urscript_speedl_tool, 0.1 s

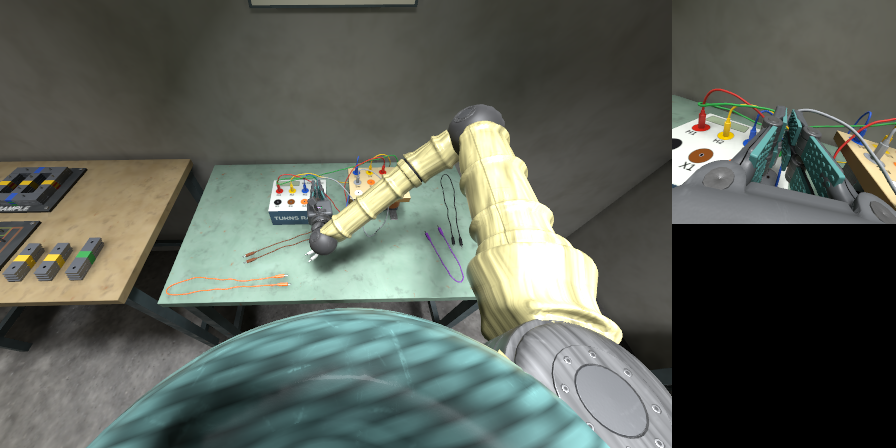R -70 635 641, -14 1 99, 99 0 14, 6. Base. Head -16 53. Camera 809, 0 80 60, 100 0 0

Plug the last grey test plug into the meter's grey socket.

speedl(in_tool([-0.011, 0.012, 0.001, -0.08, -0.01, -0.08]), a=5)
rq_move(255)
set_base([0.000, 0.000, 0.00])
set_head([0.00, 0.00])
